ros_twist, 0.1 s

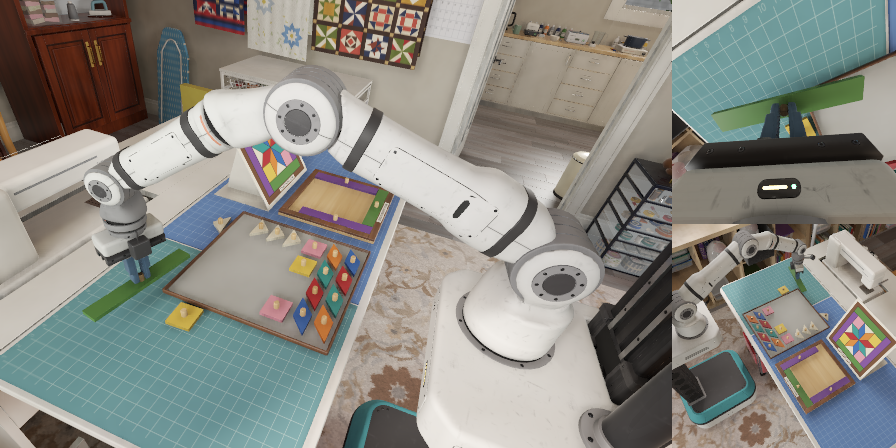R 757 81 86, 1 0 -100, -36 -93 -1, 12. Base. Camera 269 488 662, 18 -78 -59, -94 -31 12

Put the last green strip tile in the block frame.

twist: {linear: {x: -0.081, y: -0.222, z: 0.007}, angular: {x: -0.02, y: 0.01, z: 0.07}}
gripper: {position: 0.000}
cmd_vel: {linear: {x: 0.000, y: 0.000}, angular: {z: 0.00}}
